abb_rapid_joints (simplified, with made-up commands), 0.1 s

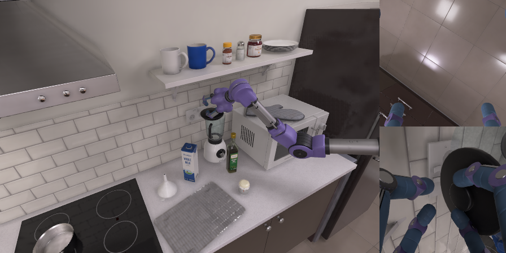R joints 62 30 73 22 -114 -67, 735 -706 1307, 41 -69 -60, 39 73 -56, 46, tips 0 -29 176, 38 -6 177, -5 37 178, -28 0 175. L joints 23 108 130 -107 94 -72, 468 408 1262, 43 5 -90, 13 -99 1, 195, tips 0 110 179, 110 0 179, 0 -110 179, -110 0 179. Camera 849 305 1816, 1 -85 -53, -100 3 -7
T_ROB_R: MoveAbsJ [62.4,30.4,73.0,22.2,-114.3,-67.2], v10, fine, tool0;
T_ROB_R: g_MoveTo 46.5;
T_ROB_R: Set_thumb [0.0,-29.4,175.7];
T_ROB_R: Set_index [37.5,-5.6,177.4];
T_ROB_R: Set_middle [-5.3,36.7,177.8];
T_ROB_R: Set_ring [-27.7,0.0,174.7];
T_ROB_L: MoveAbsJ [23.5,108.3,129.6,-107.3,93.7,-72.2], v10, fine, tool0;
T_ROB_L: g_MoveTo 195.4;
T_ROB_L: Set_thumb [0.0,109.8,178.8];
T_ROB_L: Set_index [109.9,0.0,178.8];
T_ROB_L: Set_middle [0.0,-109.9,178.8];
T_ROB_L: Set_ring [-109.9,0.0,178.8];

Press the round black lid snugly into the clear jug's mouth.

T_ROB_R: MoveAbsJ [60.4,35.0,72.9,25.1,-111.8,-68.4], v300, fine, tool0;
T_ROB_R: g_MoveTo 31.5;
T_ROB_R: Set_thumb [0.0,-28.9,175.9];
T_ROB_R: Set_index [29.2,-0.1,174.4];
T_ROB_R: Set_middle [0.0,27.9,174.7];
T_ROB_R: Set_ring [-27.3,0.0,174.6];
T_ROB_L: MoveAbsJ [23.4,108.5,129.6,-107.2,93.6,-72.2], v10, fine, tool0;
